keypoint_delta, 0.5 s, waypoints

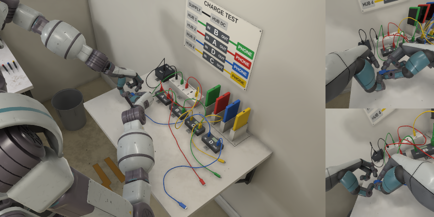R -141 1032 1057, -50 48 72, 84 9 53, 3, tips 25 39 153, 24 70 154, 9 54 83. L -153 1040 1085, 21 94 -27, -80 0 -60, 15, tips 24 -33 132, 26 -81 135, 9 -54 92. Base. Camera 1882, 0 73 69, 100 0 0

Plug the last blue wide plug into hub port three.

R501500501505500503497499498t503520494i503483493m500500500 L467474540517485471524485476t501499500i500500500m500500501 B500500500
